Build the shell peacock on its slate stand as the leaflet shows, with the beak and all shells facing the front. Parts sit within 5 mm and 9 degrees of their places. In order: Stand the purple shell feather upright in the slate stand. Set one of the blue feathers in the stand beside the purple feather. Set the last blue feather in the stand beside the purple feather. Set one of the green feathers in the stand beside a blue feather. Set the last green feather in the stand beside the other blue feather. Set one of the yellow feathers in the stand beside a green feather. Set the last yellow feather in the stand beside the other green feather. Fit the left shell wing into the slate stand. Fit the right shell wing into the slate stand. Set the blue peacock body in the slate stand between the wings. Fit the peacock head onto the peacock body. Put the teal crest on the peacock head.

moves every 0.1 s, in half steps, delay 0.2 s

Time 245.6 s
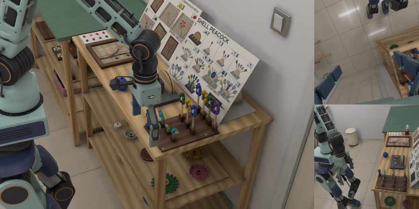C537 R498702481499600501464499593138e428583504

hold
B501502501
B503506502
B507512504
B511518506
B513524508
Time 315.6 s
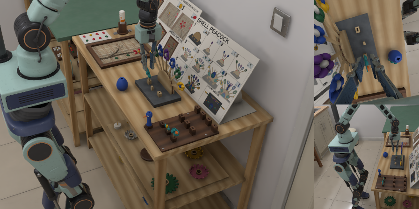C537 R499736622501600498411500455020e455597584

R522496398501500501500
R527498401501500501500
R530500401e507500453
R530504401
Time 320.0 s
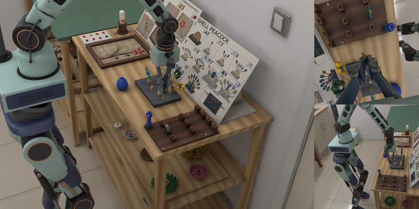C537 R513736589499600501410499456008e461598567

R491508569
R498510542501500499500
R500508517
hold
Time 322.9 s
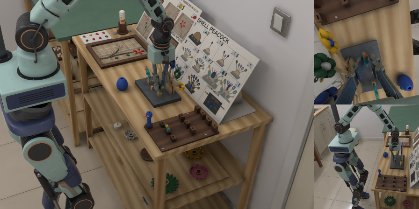C537 R511746605499600499410499456020e466605579

R452452515500526500540
R438472520500532500538
R434488525500536500533
R437502527500536500500
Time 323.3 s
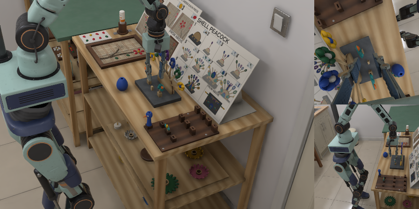C537 R502735608499600500404499472053e455596580

R438508532501536501500
R438512535501536501500
R440514536500536500500
R440516539500538500500
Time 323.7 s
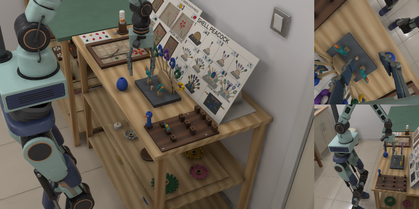C537 R488736615500600500400500500072e448593586

R440516539500538500500
R444520534500536500500
R451526530501534501500
R468530522501528501500
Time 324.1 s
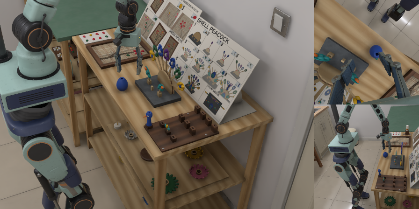C537 R474740623500600500404500528072e442593595

R485530510500526500500
R493520504501540499500
R497508500503558500500
R500500500501576501500
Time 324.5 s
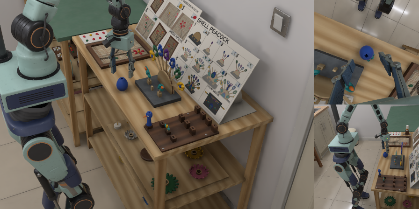C537 R470746626500600500415500552072e442596602

R500498500500588500500
R499498501500594500500
R499500501500594500500
R500500500500582500500
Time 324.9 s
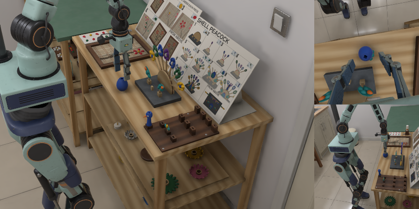C537 R470746626500600500464500593072e438596606

R500500500500566500500
R500500500501538499500
hold
hold
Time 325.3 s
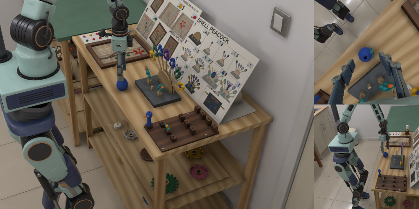C537 R470746626500600500512500599072e434596609

R499522496
R496544493500496500500
R497552494
R499548499
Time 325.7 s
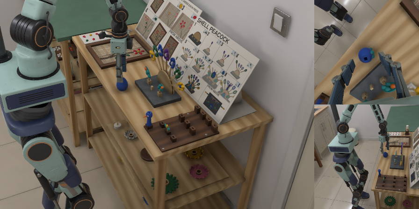C537 R469751625501600500511500599072e438599611

R500536500
R500520500
R500508500
hold
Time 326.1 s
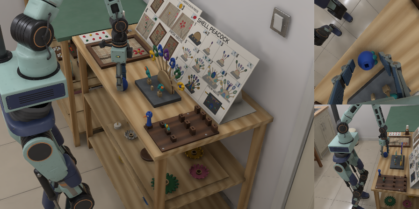C537 R469759625500600500511500599072e444605613

hold
R500500500500500500460
R500500500500500500460
R500500500500500500460
R500500500500500500460
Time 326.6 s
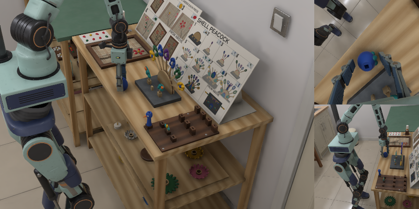C537 R469759625501600500511500599066e444605613

R500500500500500500490
R500500500500500500490
R500502500499500501490
hold
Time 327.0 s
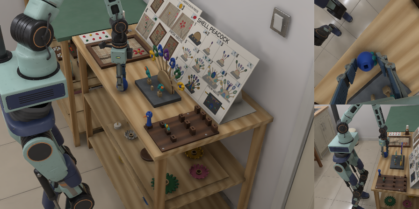C537 R469759625501600500511500599055e444605613

R500502500500500500500
hold
hold
hold
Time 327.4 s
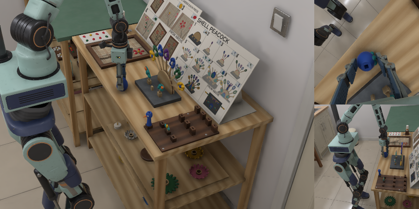C537 R469759625500600500511500599054e444605613

hold
R500474500
R499448499
R499440499
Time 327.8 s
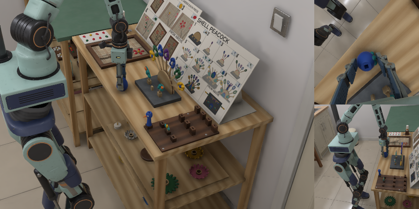C537 R469757625500600500511500599054e443603612

R500452500500496500500
R501472501499472501500
R500492500499444501500
R500500500499424499500
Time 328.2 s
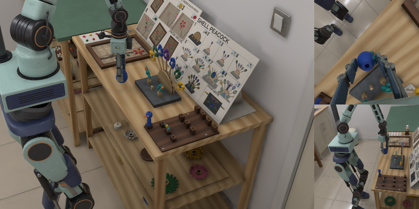C537 R469746625500600500501500600054e436596608

R500500500499412499500
R500500500500408500500
R503500500500408500500
R501500499500418500500
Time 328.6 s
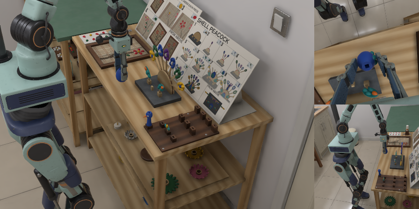C537 R469747625500600500441500581054e440596604

R501500499500432500500
R513498490500452500500e513500487
R528496480499466501500e515500484
R539496474499470501500e524502473
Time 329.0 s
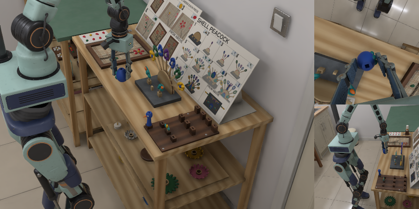C537 R470746624500600501408500540054e443595600

R545494471500466500500e528502466
R546494470499464499500e528502466
R548494474499464499500e527504467
R548496480500462500500e527508470
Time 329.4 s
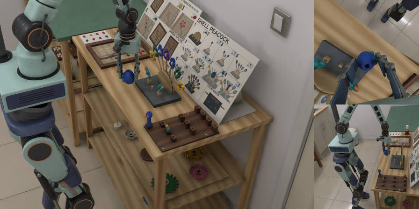C537 R480745618500600500401500515054e449596593

R549496487500464500500e525510474
R551496497499464499500
R554496505499462499500
R552498509500462500500
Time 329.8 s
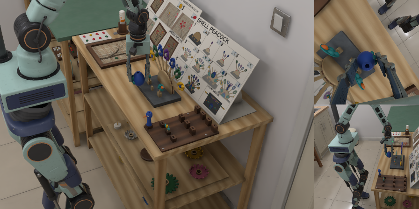C537 R491744615500600500401500487054e455598587

R548502511501464499500
R537510508501472499500
R523514505501480499500
R510514501500488500500
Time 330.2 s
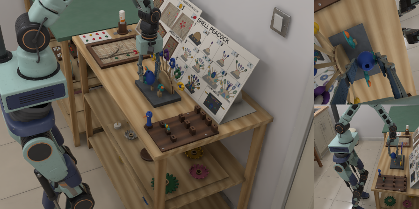C537 R501745617500600500408500461054e461603585

R501508499
hold
hold
hold
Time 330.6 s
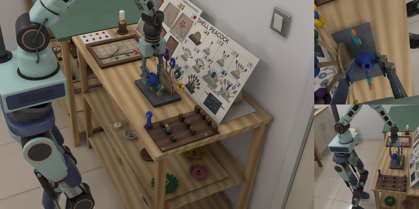C537 R502747617500600500410500456054e463604585

R501504501496500507500
R503510503493500516500
R503512503494500511500
R501510501
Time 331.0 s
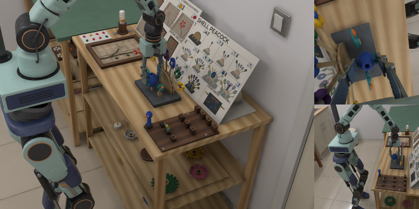C537 R502748618494600498410494457054e466607585

R499510499
R500512500
R500518500
R500520500
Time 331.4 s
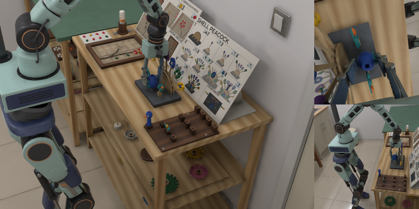C537 R502751618493600497410492457054e468609586

R500516500
R500510500
hold
R500502500
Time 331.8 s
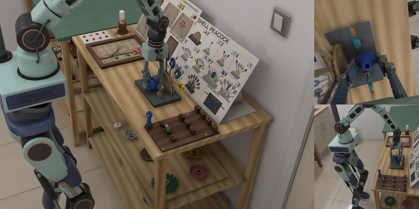C537 R502754618493600497410492456054e469612587

hold
hold
R500502500499500501512
hold
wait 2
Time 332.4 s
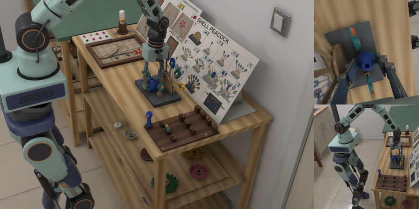C537 R502754618492600496410491457058e470612587

R496482499
R493452496
R490426490501504499500
R487412482500510500500
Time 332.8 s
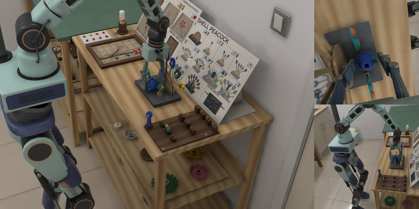C537 R502751617492600496410491456066e467609586

R490424470500518500497
R494458458500528500500
R498484448500536500496
R500498449499538499500
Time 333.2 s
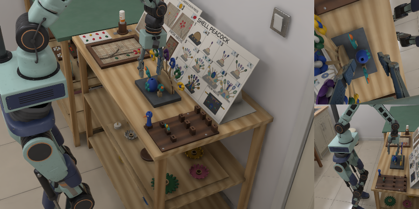C537 R500735612493600498406493466063e457597579

R501500448499538499500
R499500446499538499500
R501500448499538499496
R501502450499538499500
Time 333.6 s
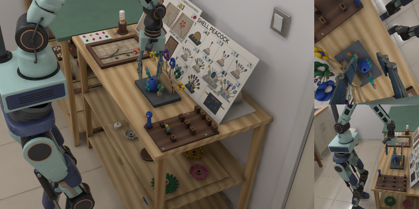C537 R500734601494600499400494495060e455595575

R502502449499538499497
R501500448500538497500
R501500448500536497500
R500502449499536499500
